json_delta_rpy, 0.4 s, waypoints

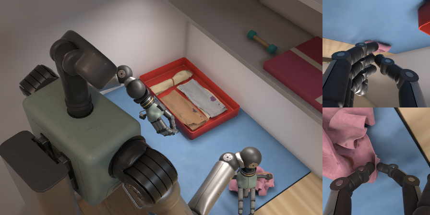R 513 -313 36, 3 -3 -100, -74 -67 0, 1, tips 0 -11 145, 23 94 136, 0 8 144, -23 95 135. L 475 40 159, 19 -71 -68, 97 26 0, 0, tips 0 6 145, 23 -6 146, 0 -9 147, -23 -5 146. Base. Camera -283 -606 1349, 50 47 -73, 69 -73 1

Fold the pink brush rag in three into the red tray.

{"right": {"position": {"x": 0.4, "y": 3.9, "z": 18.3}, "rotation": {"roll": -1.0, "pitch": -3.1, "yaw": 3.8}, "grip": 0.00, "thumb": {"thumb_x": 0.0, "thumb_y": 2.4, "thumb_z": -0.3}, "index": {"index_x": 0.0, "index_y": 0.1, "index_z": -0.1}, "middle": {"middle_x": 0.0, "middle_y": -7.2, "middle_z": -3.3}, "ring": {"ring_x": 0.0, "ring_y": -0.1, "ring_z": 0.1}}, "left": {"position": {"x": 0.0, "y": 0.0, "z": -0.2}, "rotation": {"roll": 0.1, "pitch": 0.0, "yaw": 0.0}, "thumb": {"thumb_x": 0.0, "thumb_y": -3.0, "thumb_z": -1.3}, "index": {"index_x": 0.0, "index_y": 0.2, "index_z": -0.1}, "middle": {"middle_x": 0.0, "middle_y": 3.2, "middle_z": -1.0}, "ring": {"ring_x": 0.0, "ring_y": -0.6, "ring_z": -0.1}}}
